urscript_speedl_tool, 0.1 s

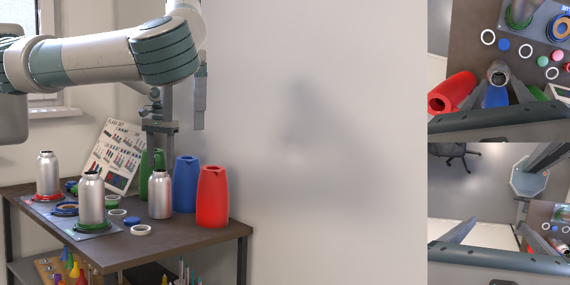R -70 181 1211, 0 100 0, -58 0 82, 128. L -182 429 1814, 0 100 0, -88 0 48, 68. Base. Camera 626, 0 19 98, 100 -2 0

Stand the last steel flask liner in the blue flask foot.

speedl(in_tool([0.000, 0.000, 0.000, 0.00, 0.00, 0.00]), a=5) # right
rq_move(0) # right
speedl(in_tool([0.002, -0.003, 0.053, 0.00, 0.00, 0.00]), a=5) # left
rq_move(120) # left
set_base([0.000, 0.000, 0.00])
